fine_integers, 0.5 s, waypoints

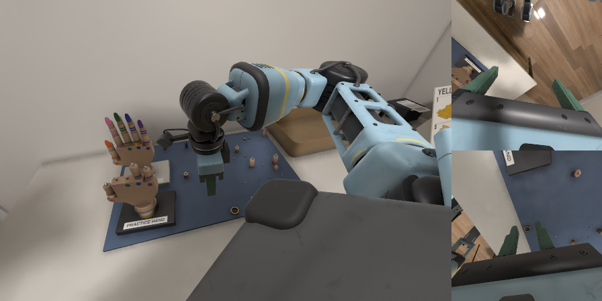R 385 -276 134, 0 0 -100, 75 -66 0, 35. L 322 173 367, 0 0 -100, 0 100 0, 110. Base. Head -52 40. Camera 177 -67 487, 47 -61 -64, -79 -61 0
38541,-27598,13368,-28642,-12906,-57,3458,32236,17345,36655,-1,31392,-44,11000,0,0,0,-9156,7002

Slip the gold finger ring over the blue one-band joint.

33487,-31571,6342,-28638,-12901,-13,3458,32230,17351,36644,-1,31392,-31,11000,1,1,0,-9156,7000
